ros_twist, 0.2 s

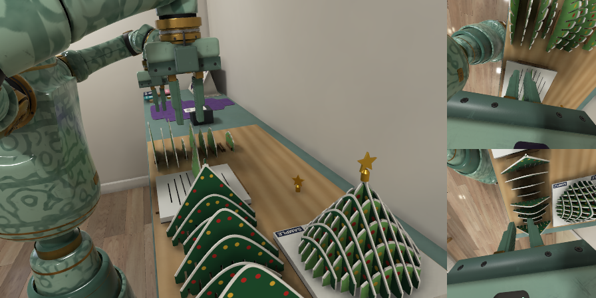R 404 -360 338, -1 1 -100, 100 3 -1, 24. L 370 134 245, 0 -2 -100, 100 1 0, 11. Base. Camera 348 -852 472, 20 90 -38, 97 -25 -8

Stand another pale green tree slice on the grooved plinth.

right_twist: {linear: {x: 0.000, y: 0.000, z: 0.000}, angular: {x: 0.00, y: 0.00, z: 0.00}}
right_gripper: {position: 0.024}
left_twist: {linear: {x: -0.091, y: 0.222, z: -0.023}, angular: {x: 0.00, y: 0.00, z: 0.00}}
left_gripper: {position: 0.024}
cmd_vel: {linear: {x: 0.000, y: 0.000}, angular: {z: 0.00}}
